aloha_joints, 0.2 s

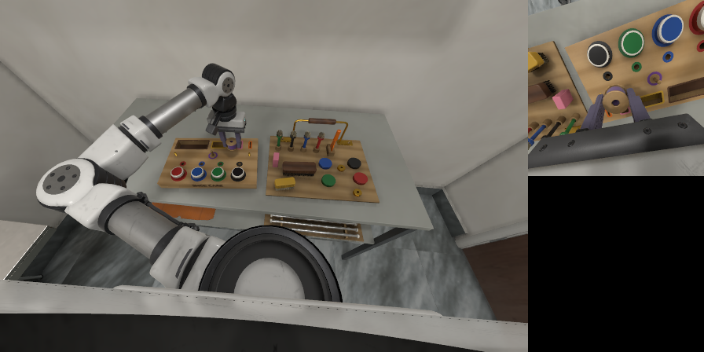R joints -73 93 83 109 85 96 145, 685 151 136, -1 0 -100, 3 100 0, 39. Torso joints 577. Base. Head 4 56. Camera 241 5 596, 56 4 -83, 7 -100 0
[-1.280, 1.621, 1.445, 1.905, 1.477, 1.678, 2.533, 0.35, 0.577, 0.000, 0.000, 0.000, 0.068, 0.977]

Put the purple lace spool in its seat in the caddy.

[-1.307, 1.619, 1.459, 1.829, 1.490, 1.670, 2.464, 0.32, 0.577, 0.000, 0.000, 0.000, 0.068, 0.977]
